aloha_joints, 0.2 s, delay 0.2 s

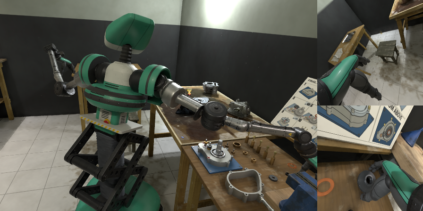R joints -28 71 60 36 55 -53 25, 158 -925 16, 0 0 -100, 3 -100 0, 79, tips 15 0 124, 23 94 126, 7 94 125, -10 40 66, -21 39 60. L joints 2 51 84 91 64 -115 -43, 241 677 168, 0 0 -100, -100 0 0, 96, tips 15 12 123, 21 -106 124, 4 -106 125, -13 -107 122, -28 -104 102. Torso joints 141. Base. Camera -710 -660 581, 81 44 -39, 50 -86 6
[0.038, 0.890, 1.474, 1.582, 1.118, -2.009, -0.748, 1.00, 0.015, 0.012, 0.123, 0.021, -0.106, 0.124, 0.004, -0.106, 0.125, -0.013, -0.107, 0.122, -0.028, -0.104, 0.102, -0.484, 1.240, 1.054, 0.625, 0.958, -0.931, 0.430, 0.82, 0.015, 0.000, 0.124, 0.023, 0.094, 0.126, 0.007, 0.094, 0.125, -0.010, 0.040, 0.066, -0.021, 0.039, 0.060, 0.141, 0.000, 0.000, 0.000]

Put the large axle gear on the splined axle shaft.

[0.038, 0.890, 1.474, 1.584, 1.118, -2.010, -0.746, 1.00, 0.015, 0.012, 0.123, 0.021, -0.106, 0.124, 0.004, -0.106, 0.125, -0.013, -0.107, 0.122, -0.028, -0.104, 0.102, -0.460, 1.245, 1.017, 0.605, 0.969, -0.916, 0.426, 0.82, 0.015, -0.001, 0.124, 0.023, 0.094, 0.126, 0.006, 0.094, 0.125, -0.010, 0.041, 0.065, -0.021, 0.039, 0.060, 0.141, 0.000, 0.000, 0.000]
